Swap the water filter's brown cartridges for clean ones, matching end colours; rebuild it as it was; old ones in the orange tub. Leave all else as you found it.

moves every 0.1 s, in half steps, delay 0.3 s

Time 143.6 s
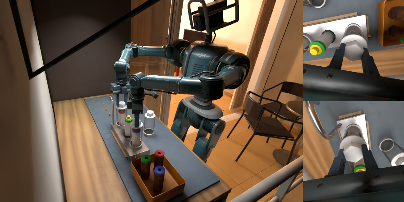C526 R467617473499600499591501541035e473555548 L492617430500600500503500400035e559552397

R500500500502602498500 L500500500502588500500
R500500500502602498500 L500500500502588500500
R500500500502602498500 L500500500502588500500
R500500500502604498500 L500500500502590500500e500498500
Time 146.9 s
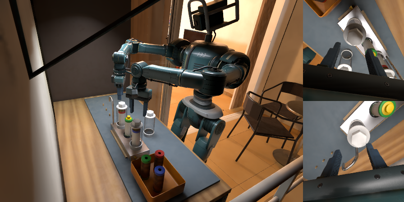C526 R464605479500600500517500401056e473549554 L494605435500600500403500524056e559547397

R482500529498408500500e500500526 L522500551500412500500
R482500529498408500500e502494526 L521500553500410498500
R482500529500408500500 L521500555500410500500e484486517
R482500529500408500500 L523500553500410500500
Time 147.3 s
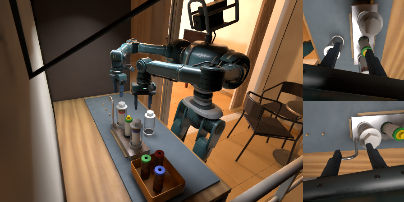C526 R461605484500600500569500428056e473550558 L499604445500600500405500469056e558545398

R482498529498408500500 L522498551500412500500
R482502529498408500500 L522502551502412500500
R482500527498408502500 L520506549500412500500
R482500527500408502500 L519514543500410500500
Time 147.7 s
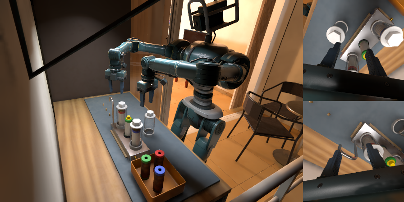C526 R456605491500600500600500496056e473549565 L504604458500600500451500413056e554542402

R484500527500408500500 L516524534500410500500
R484500525500408500500 L510530525500412500500e488502512
R485500523500408500500 L506530513500428500500e491500510
R487500520498408500500 L503524506500446500500
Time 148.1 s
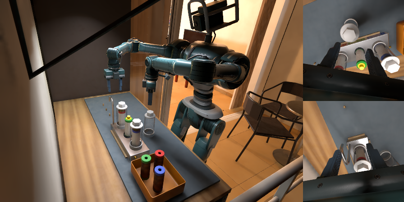C526 R453605496500600500585500553056e474550568 L508606466500600500506500400056e551541405

R489502520498406500500 L500514502500468500500
R490500516500410500500
R492500513500426502500 L500500500
R492500511500444502500
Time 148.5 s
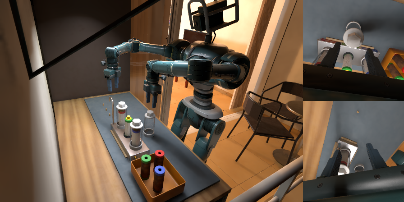C526 R450605501500600500533500595056e474551572 L509612469500600500552500415056e549541407

R495500507500468500500
hold
R500500500
hold
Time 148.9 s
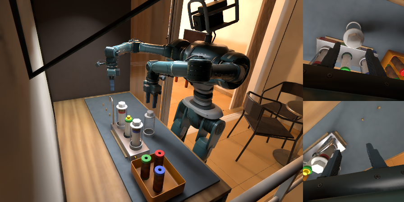C526 R448605504500600500483500598056e475552575 L509612469500600500554500416056e549541408

L500504500
L500524500
L500544500
L500554500502500500500
L500554500
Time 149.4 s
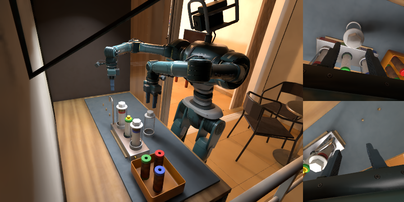C526 R448605504500600500482500598056e475552575 L509612469500600500554500416056e549542408

L500542500
L500526500
L500512500
L500504500
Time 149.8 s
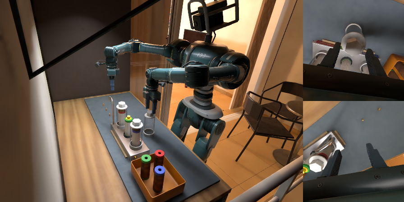C526 R448605504500600500482500598056e475552575 L509622469500600501554500416056e548548408

hold
L500500500500500500460
L500500500500500500460
L500500500500500500460
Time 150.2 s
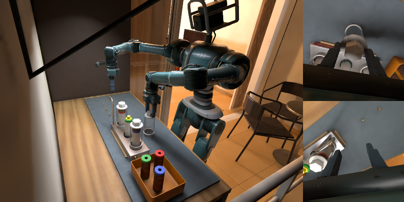C526 R448605504500600500482500598056e475552575 L509626469500600501554501416056e547550408

L500500500500500500460
L500500500500500500462
hold
hold
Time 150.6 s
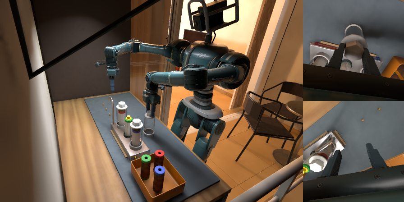C526 R448605504500600500482500598056e475552575 L509626469500600501554501416036e547550408

hold
L500470500
L500440500500498500500
L498414498500482500500
L495402497500460498500
L491396493500438498500
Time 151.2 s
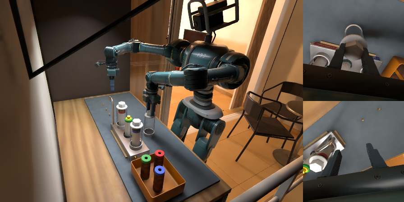C526 R448605504500600500482500598056e475552575 L509624469500600501554500416035e548549408

L484398490498422500500e513436506
L473402484498416500500e514438510
L462408478500414500500e512446512
L444428467500414500500
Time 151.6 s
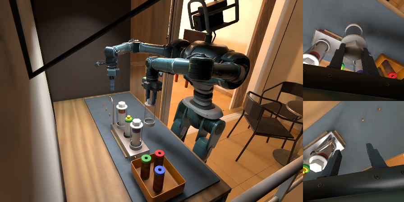C526 R448605504500600500482500598056e475552575 L508604468500600501574500433035e550538407

L428452457500414500500
L419478452500416500500
L421494452498418500500
L432500458498432500500
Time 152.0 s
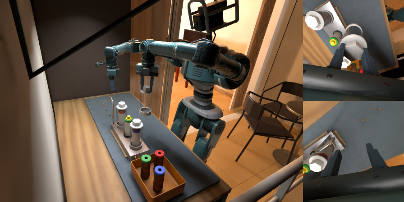C526 R448605504500600500482500598056e475552575 L500585463500600501599500490035e552527410

L446502466498448500500
L471502482498472500500
L491502493
L500500500500500502500
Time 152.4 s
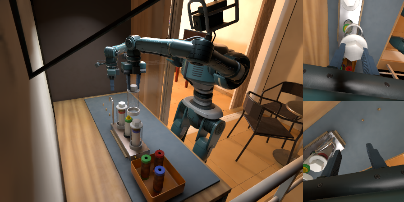C526 R448605504500600500482500598056e475552575 L482582453501600501586499550035e547527416

L500498500
L500502500
L500526500
L500554500
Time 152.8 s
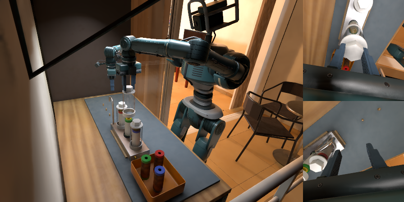C526 R448605504500600500482500598056e475552575 L480583451500600500582500557035e547527417

L500572500
L500580500
L502582502
L502578502
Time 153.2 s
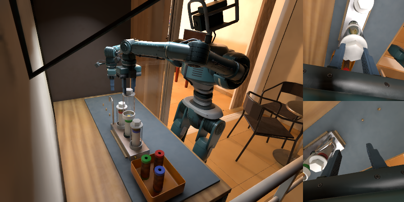C526 R448605504500600500482500598056e475552575 L480590451500600500582500557035e546532416

L500566500
L500552500
L500536500
L500526502
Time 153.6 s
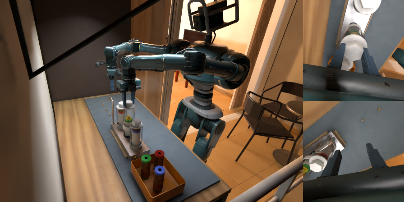C526 R448605504500600500482500598056e475552575 L480605451500600500582500557035e544538415

L500514502
L500512500
hold
hold
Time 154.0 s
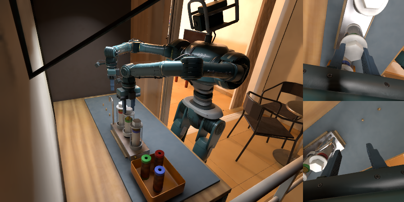C526 R448605504500600500482500598056e475552575 L480613452500600500582500557035e543542415

L500512500500544500500
L500512500500588500500
L500510500502608498500
L500502500502608500500
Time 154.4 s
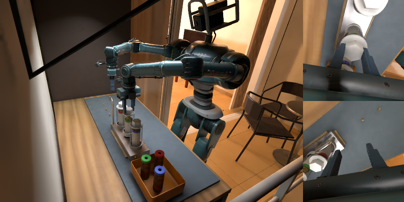C526 R449605504500600500482500598056e475552575 L480613452500600500582500557035e543542415

L500502500502608500500
L500502500502608500500
L500502500500608500500
L500502500500608500500
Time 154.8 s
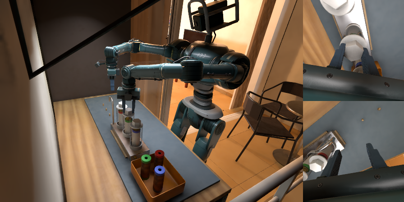C526 R449605504500600500482500598056e475552575 L480615452499600500600501491035e543545414

L500502500500608500500
L498502500500608500500
L498502500500608500500
L498502500500610500500
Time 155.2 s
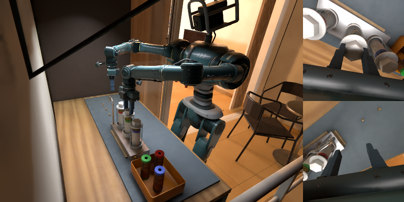C526 R448605504500600500482500598056e475552575 L480615452499600500562501422035e544547413

L498502500500608500500e500502500
L498502500500606500500
L498502500500608500500
L498502500500608500500
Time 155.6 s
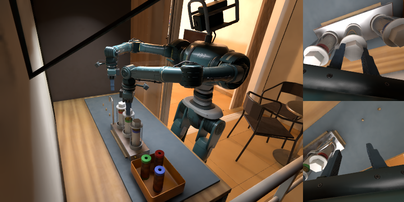C526 R448605504500600500482500598056e475552575 L480615451499600500488500401035e544549413

L498502500500608500500
L498502500500608500500
L500502500500608500500
L500502502500610500500
